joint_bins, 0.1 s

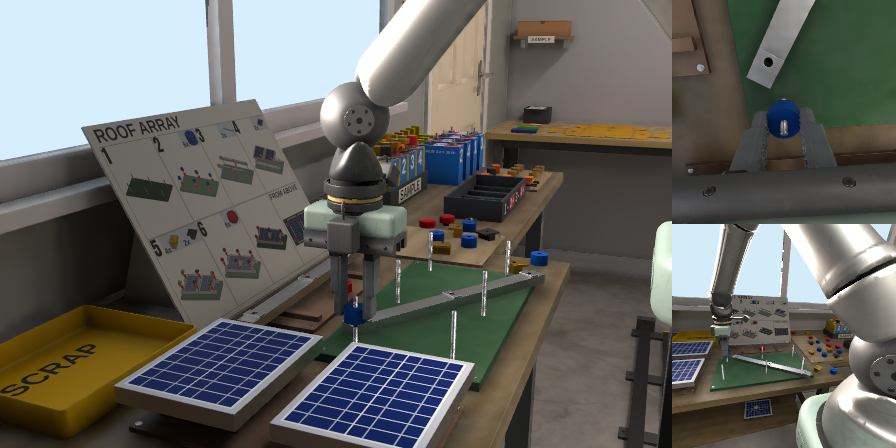R joints 55 37 -3 104 3 39 -60, 317 -431 883, 0 0 -100, 0 100 0, 25. Torso joints 532. Base. Camera 1061 -124 1197, -88 -39 -26, -41 91 -1

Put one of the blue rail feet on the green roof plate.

129 132 128 128 128 124 128 1 128 128 128 128
